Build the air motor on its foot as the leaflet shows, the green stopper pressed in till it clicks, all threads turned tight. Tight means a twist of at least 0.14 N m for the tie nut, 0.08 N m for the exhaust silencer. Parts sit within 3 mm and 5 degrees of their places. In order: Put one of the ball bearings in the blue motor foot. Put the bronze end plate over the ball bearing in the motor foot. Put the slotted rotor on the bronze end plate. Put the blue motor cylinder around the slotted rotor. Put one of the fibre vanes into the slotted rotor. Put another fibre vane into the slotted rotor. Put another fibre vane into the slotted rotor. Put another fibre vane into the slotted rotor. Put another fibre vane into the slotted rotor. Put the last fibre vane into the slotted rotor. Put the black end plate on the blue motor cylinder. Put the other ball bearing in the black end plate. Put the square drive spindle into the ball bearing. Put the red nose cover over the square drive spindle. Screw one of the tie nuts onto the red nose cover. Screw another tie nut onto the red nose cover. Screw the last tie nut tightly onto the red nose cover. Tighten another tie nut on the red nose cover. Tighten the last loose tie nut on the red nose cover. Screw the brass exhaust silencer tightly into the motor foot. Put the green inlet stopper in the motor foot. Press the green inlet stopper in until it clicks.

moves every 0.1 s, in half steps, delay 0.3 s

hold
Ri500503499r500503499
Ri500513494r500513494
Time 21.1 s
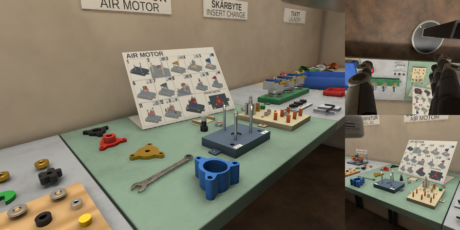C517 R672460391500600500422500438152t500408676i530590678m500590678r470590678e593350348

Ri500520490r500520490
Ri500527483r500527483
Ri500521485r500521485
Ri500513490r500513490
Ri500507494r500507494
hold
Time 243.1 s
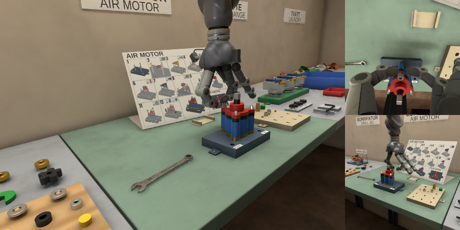C517 R529539396500600500578500562018t500479658i530625656m500520660r470625657e556381361

R525500483
R519500477
R515500486
R516500497m500496498
R519500513
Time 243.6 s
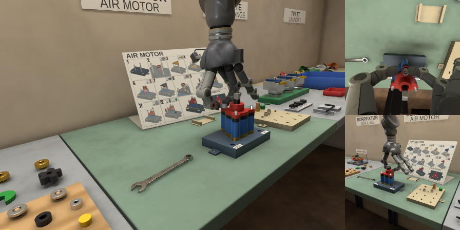C517 R531539391500600500578500562022t500478658i530625656m500523661r470625657e557380359

R520500522m500499500
R504500525
R488500528
R494502534m500501500
R507502534t500503499
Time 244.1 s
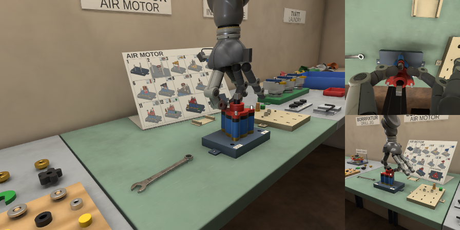C517 R536539392500600500578500562020t500476658i530625656m500520660r470625657e559379360

R509500529t500504499
R500500519t500506498
R467500484t500505498
R441500456t500502499
R462500457t500499500
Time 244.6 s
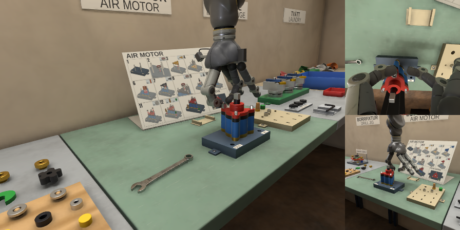C517 R535539399500600500578500562022t500475659i530625656m500521660r470625657e560381363

R499500472
R521500488
R524500491
R523500483m500499500
R523500476
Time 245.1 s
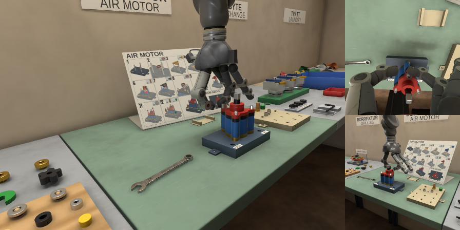C517 R528539392500600500578500562019t500478658i530625656m500521660r470625657e555381358

R520502484
R514500496m500495498
R509500503
Rm500500499
Rm500501500
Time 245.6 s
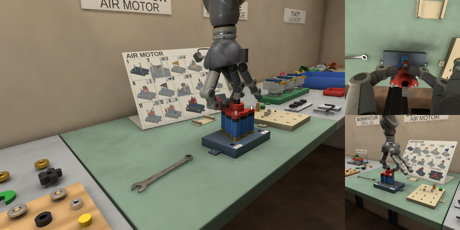C517 R533539390500600500578500562021t500478658i530625656m500522661r470625657e557379358

hold
hold
R509500510
R516500520
R504500525
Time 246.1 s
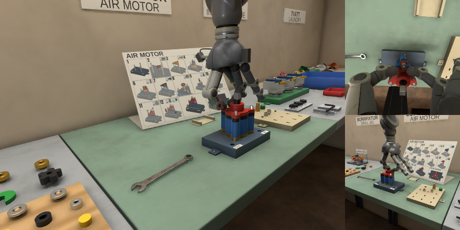C517 R534539390500600500578500562019t500478658i530625656m500520660r470625657e558379359

R489500526
R482500521
R484502509t500503499
R492500499t500503499
Rt500501500
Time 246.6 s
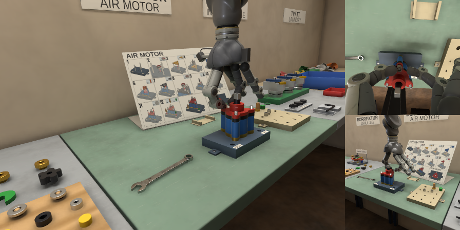C517 R534538394500600500578500562022t500475658i530625656m500520660r470625657e559380360

hold
hold
R502480507500496500500
R507466515500486500500
R523476538500464500500e546494520
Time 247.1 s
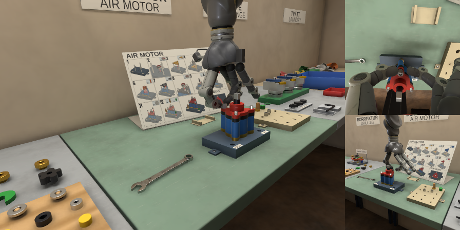C517 R533539395500600500578500562019t500478658i530625656m500520660r470625657e558381360

R536498559498446499500e557514543
R545512565498438499500
R545516554499436502500
R544514543499434502500
R546514537500434500500
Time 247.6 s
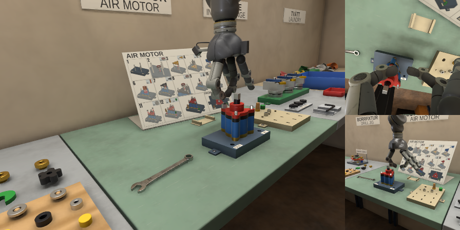C517 R537534403501600500560500580019t500477658i530625656m500520660r470625657e566379364

R544516537502436501500
R546518533500436500500
R547516529500436500500
R550518526500436500500
R555520524500436500500
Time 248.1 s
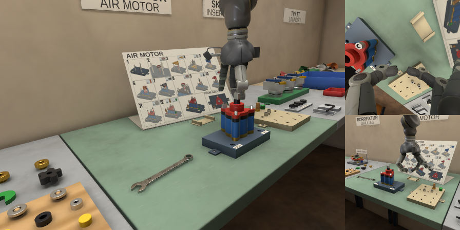C517 R550539415500600500501500600019t500477658i530625656m500520660r470625657e581386374

R557522520500436500500
R561524519502436501500
R565528514502438501500e565526514
R558528510500448500500
R545528503500460500500
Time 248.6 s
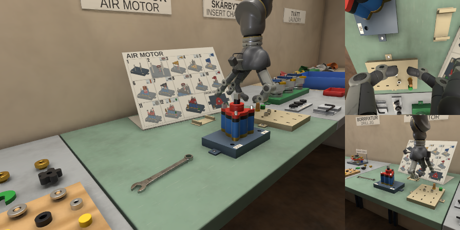C517 R564544423501600500443501582019t500477658i530625656m500520660r470625657e595392380

R523518502500478500500
hold
hold
hold
hold
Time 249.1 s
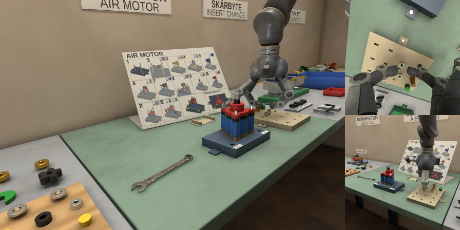C517 R577551425500600500413500550019t500477658i530625656m500520660r470625657e608398383

R500508500
R500518500
R500522500
R501520498
R501512498
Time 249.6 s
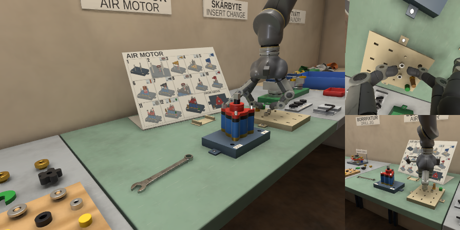C517 R577552425500600500414500550019t500477658i530625656m500520660r470625657e608399383

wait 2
Rt500504500m500496500
Rt500505500
Rm500496500
Rt500504500m500496500
Rt500503500m500496500
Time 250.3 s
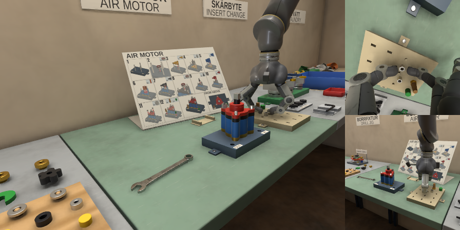C517 R577556425500600500414500550018t500478658i530625656m500520660r470625657e607401384

Rt500503500m500496500
Rt500504500m500496501
Rt500501499i500499501m500498499
Rt500501498i500495504m500496497r500497502
Rt500503498i500493506m500494497r500496504
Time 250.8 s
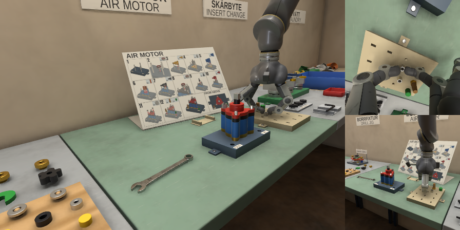C517 R577556425500600500414500550007t500484658i530625656m500514660r470625657e607401384

Ri500493506r500496504
Rt500504498i500494505m500494497r500493505
Rt500505498i500493505m500493497r500496503
R500498500m500492496r500498501
R500488500t500506497i500495504m500491496r500502498
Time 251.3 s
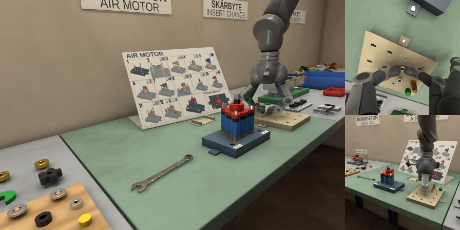C517 R577556425500600500414500550006t500484658i530619662m500513660r470622660e607401384

R497474497502502501500i500495503r500502498
R484462480502506501500t500507496i500495503m500490495r500503498
R470456458500512500500
R455450435498520499500t500508496i500496502m500488494r500503498
R445448421498526499500t500508495i500495503m500487493
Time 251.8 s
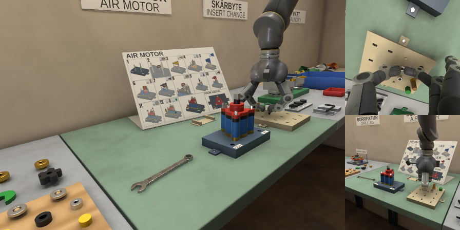C517 R577553424500600500414500551005t500484658i530611668m500513660r470610669e607399383

R437450412500528500500t500509495i500495503r500498501
R436454410500530500500i500495503m500486492e444442453
R438460411498528499500i500495502m500485491r500498501e449452452
R444466419498524499500t500510494i500495502r500494504
R454480433497518501500i500496502m500484491r500493505
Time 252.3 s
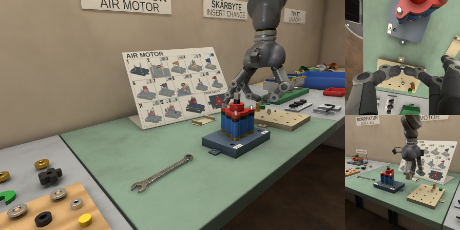C517 R564539407500600501426499567005t500484658i530603672m500513660r470612667e595382373

R466496452497512501500
R483502477i500498501r500498501
R496502494i500498501r500502498
hold
Rr500498501
